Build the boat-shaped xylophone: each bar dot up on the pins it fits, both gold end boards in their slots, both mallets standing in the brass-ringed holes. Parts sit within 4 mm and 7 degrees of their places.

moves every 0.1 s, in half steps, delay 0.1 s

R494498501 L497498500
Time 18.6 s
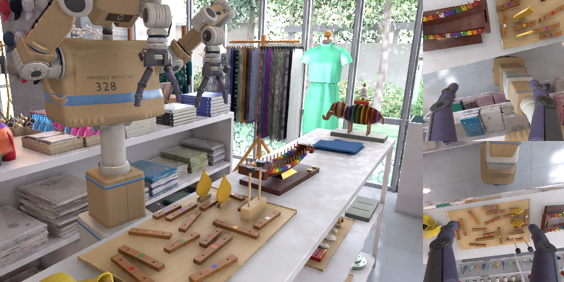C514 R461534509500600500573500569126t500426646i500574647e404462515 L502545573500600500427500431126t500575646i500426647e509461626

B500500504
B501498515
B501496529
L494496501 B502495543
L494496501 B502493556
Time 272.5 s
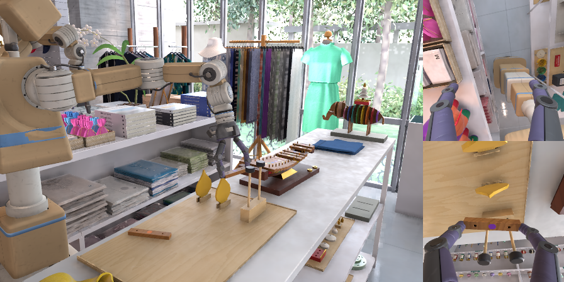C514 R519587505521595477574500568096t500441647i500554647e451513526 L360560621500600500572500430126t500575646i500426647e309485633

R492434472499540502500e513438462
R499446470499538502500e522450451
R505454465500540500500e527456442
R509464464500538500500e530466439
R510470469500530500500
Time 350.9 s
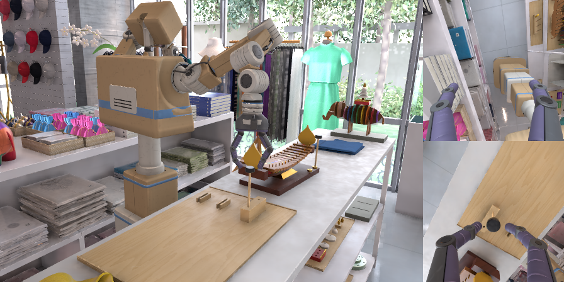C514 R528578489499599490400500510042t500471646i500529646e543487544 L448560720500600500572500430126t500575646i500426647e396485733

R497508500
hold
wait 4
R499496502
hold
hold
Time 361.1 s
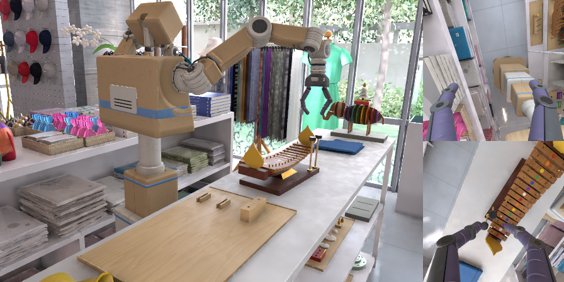C514 R604556589498599490402500519040t500471646i500528647e544481591 L448560720500600500572500430126t500575646i500426647e396485733

hold
hold
hold
hold
hold
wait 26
done
